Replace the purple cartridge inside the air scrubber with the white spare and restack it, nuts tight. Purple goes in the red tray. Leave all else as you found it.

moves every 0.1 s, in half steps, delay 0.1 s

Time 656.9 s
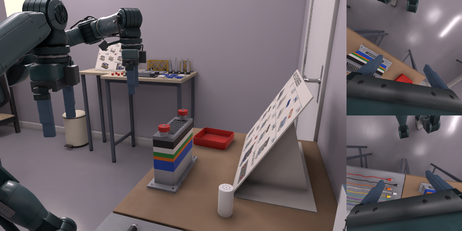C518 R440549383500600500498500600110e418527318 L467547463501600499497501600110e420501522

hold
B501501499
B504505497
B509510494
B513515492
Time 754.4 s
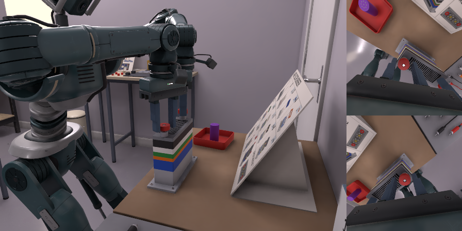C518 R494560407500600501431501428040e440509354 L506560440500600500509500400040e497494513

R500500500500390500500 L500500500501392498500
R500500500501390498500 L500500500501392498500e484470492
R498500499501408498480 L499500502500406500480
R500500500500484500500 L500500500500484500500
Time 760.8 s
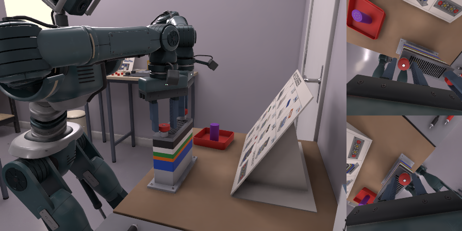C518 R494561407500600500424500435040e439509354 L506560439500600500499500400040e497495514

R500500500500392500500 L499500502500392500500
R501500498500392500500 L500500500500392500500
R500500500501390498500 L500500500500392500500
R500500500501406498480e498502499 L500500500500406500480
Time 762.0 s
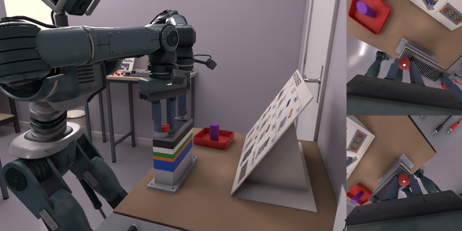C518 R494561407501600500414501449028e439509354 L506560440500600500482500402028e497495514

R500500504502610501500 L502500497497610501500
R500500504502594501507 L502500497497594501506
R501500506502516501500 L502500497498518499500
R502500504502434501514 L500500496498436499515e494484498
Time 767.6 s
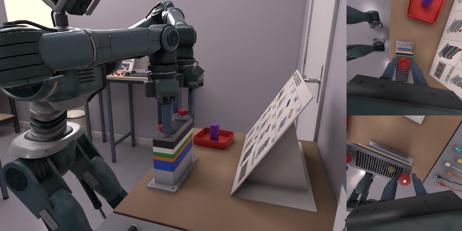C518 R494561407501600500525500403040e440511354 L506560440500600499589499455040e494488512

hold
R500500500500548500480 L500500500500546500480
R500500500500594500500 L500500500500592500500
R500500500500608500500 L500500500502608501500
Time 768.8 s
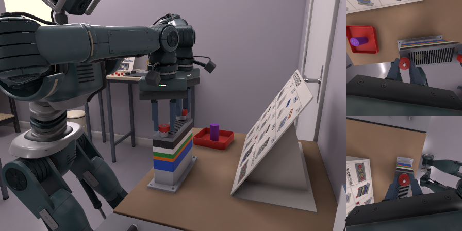C518 R494561407500600500400500508028e439508354 L506560440500600500428500430027e499499514

R502500504500434500515 L502500494498434499515
R501500503501396498511 L502500494498398499513
R500500500500390500500e498504499 L500502500500390500500e490476496
R500500500500392500500 L499500502500390500500
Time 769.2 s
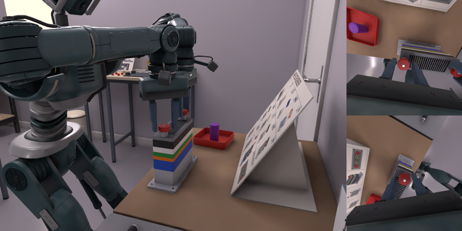C518 R494561407500600500408501461039e439509354 L506561439500600500468500405040e499498514

R500500500500392500500 L500498500500392500500
R498502499500392500500 L500500500500392500500
R500500500501392498500e498502499 L500500500500392500500
R500500500501390498500 L500500500500392500500
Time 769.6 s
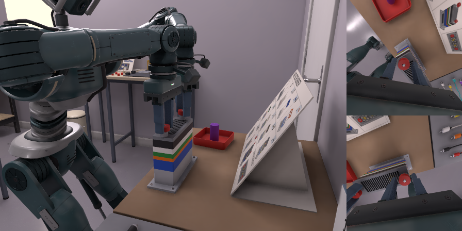C518 R494561407500600500477501403039e440510354 L506560439500600499558500418040e496492513

R500500500500406500481 L500500500501408498480
R500500500500484500500 L500500500500484500500
R500500500500566500500 L500500500500566500500
R499500502500602500500 L502500501500602500500
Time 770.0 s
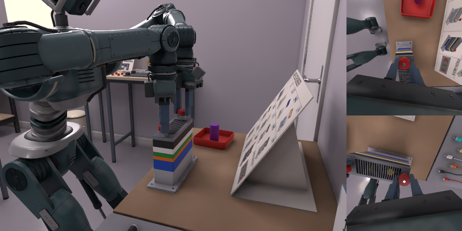C518 R494561407501600501501501400028e440511354 L506560439500600499575500434029e495490513

R499500502500610500500e499488502 L502500501500610500500
R501500503502610501493 L503500499500610500500
R501500503502610501500 L503500499500610500490
R501500503502610501500 L504500498499610502500
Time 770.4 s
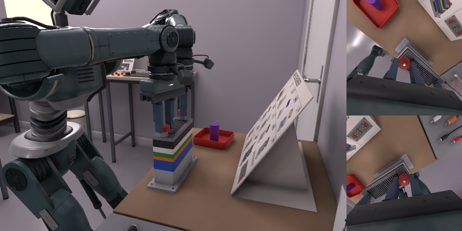C518 R494561407501600500420501440027e439510354 L506560440500600500492500400028e498496514

R501500503502610501500e499490502 L504500498499610502500
R501500503502610501500 L502500497500610500500
R501500503502594501508 L503500495498596499507
R502500504502518501500 L503500495498518499500
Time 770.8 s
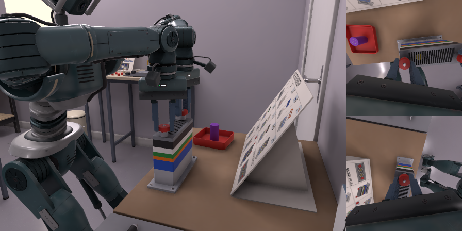C518 R494561407501600500400501507027e439508354 L506560440500600500429500430028e499500515

R502500504502436501514 L502500494498436499514e493484496
R502500504502398501513e503500502 L503500495498400499511
R500500500500392500500 L500500500500392500500
R500498500501392498500 L499500502500390500500
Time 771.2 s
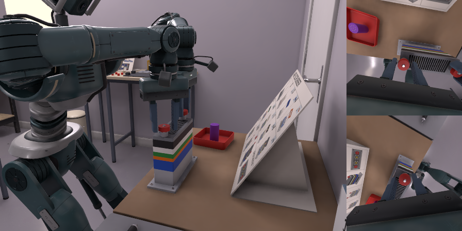C518 R494561407500600500412500452040e440509354 L506560440500600500477500403039e498497514

R498500499501392498500 L500500500500390500500
R498502499500390500500 L500500500500392500500
R500500500498390499500e503500502 L500500500500392500500
R502500501498392499500 L500500500501392498500
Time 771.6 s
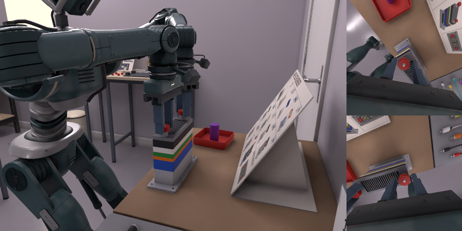C518 R494561407500600500477500403040e440510354 L506561440500600499557499418039e496492513

R500500500500408500480 L500500500502406501480
R500500500502484501500 L500500500500484500500
R500500500500566500500 L500498500500568500500
R500500500500602500500 L502500501500602500500
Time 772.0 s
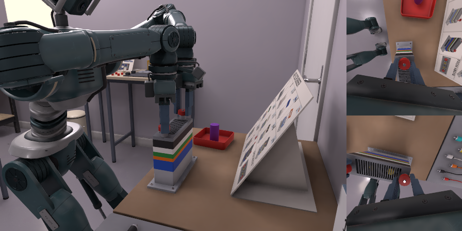C518 R494561407500600500500500400029e440511354 L506561440500600500575500434029e495491513

R499500502500610500500e497488501 L503500499499608502500
R498500503500610500500 L503500499499610502500
R498500503502610501492 L503500499500610500500
R500500504502610501500 L501500498500610500500
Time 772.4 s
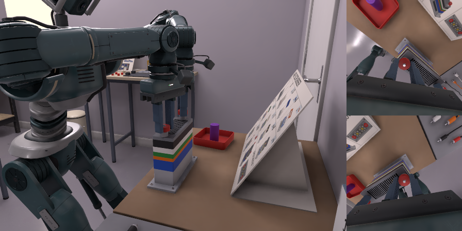C518 R494561407501600500427500432028e439510354 L506561440500600500502500400029e498496514

R501500503502610501500 L502500497500610500500e504514500
R501500503502610501500 L502500497499608502500
R501500503502594501508e499488502 L502500497499594502506
R501500503502518501500 L502500497498518499500
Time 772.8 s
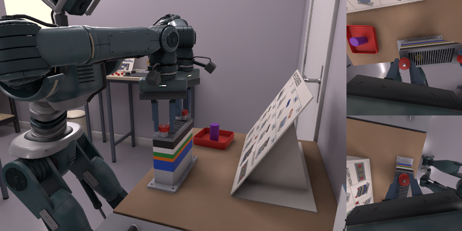C518 R494561407500600500401500514027e439508354 L506561440500600501424500435029e499500514

R501500503500436500515 L500498496498434499515
R501500503501398498513 L500498496498398499511
R502500501501392498500 L500500500500392500500
R501500498500392500500e502502501 L500500500500392500500
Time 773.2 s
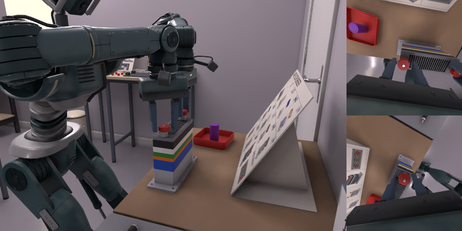C518 R494561407501600500412501452040e439510354 L506560440500600500477500403040e498497514

R500500500500392500500 L500500500500390500500
R500500500500390500500 L500500500500390500500
R498500499500390500500 L500500500501392498500e485472493
R500500500500392500500 L500500500501392498500
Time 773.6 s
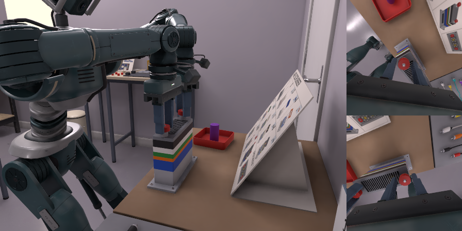C518 R494561407500600500477500403040e440511354 L506561440500600500557500418040e496492513

R500500500501408498480 L500500500500406500480
R500500500500484500500 L500500500499484502500
R500500500500566500500e499490502 L500500500500568500500
R500500500500602500500 L502500501500604500500
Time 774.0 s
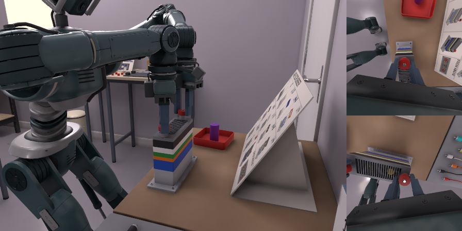C518 R494561407500600500501500400029e440512354 L506561440500600500575500434029e495490513

R499500502500610500500 L502500501500610500500
R499500502500610500500 L503500499500610500491
R500500504502610501493e499488502 L503500499500610500500
R500500504502612501500 L501500498500612500500
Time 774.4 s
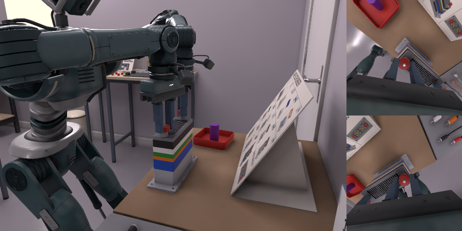C518 R494561407501600500427501431027e439510354 L506561440500600500503500400028e497495514

R500500504502612501500 L502500497500612500500
R500500504502612501500 L502500497499612502500
R501500506502604501500 L502500497499604502500
R501500506502566501500 L502500497497566501500
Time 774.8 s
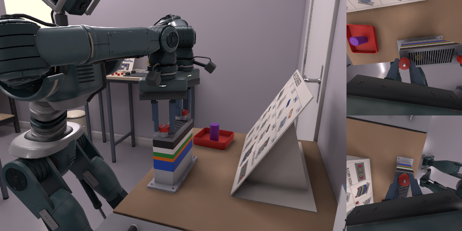C518 R494561407501600500401501516027e439508354 L506561440500600501423500436028e500501515

L500500496497526501500
hold
hold
R502500504502504501515 L500500496497504501515
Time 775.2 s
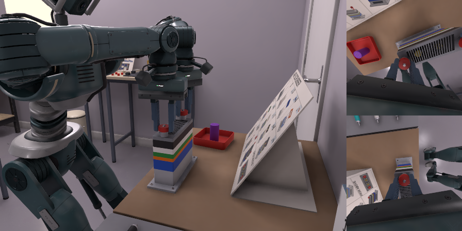C518 R494561407500600500403501525027e439508354 L506561440500600500417500444028e500501515

L500500496497504501514
L501500498500502500500
hold
R500494500501500498538 L500494500500500500538
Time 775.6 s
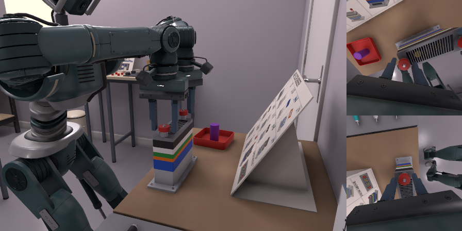C518 R494561407500600500403500526042e440508354 L506561440500600500417500445042e500501515

R500484500 L500484500
R498468499500500500500 L499468502
R495450497e495474504 L500450504
R485440490 L496440517
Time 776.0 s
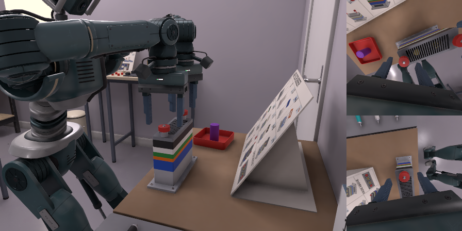C518 R494556407500600501403500526073e439507354 L506555440500600500417500445065e499499515

R469440478 L492440538
R457452470 L491450551
R452466467 L489464557
R457478470 L489478550
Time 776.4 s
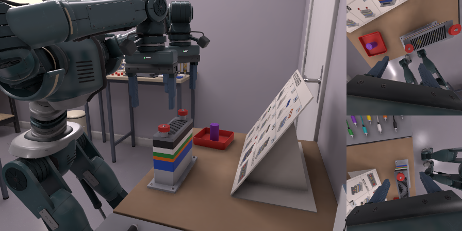C518 R486544402501600500403501526080e432503352 L504543449500600499416500445080e498493522

R471486479 L492486535e496486536
R484492488 L496494521
L499498509
hold
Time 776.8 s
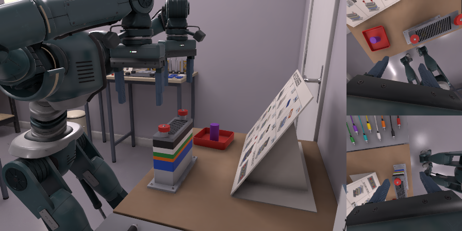C518 R481541397501600500403501526080e425504349 L503541456500600499416500445080e498490531

hold
hold
hold
hold
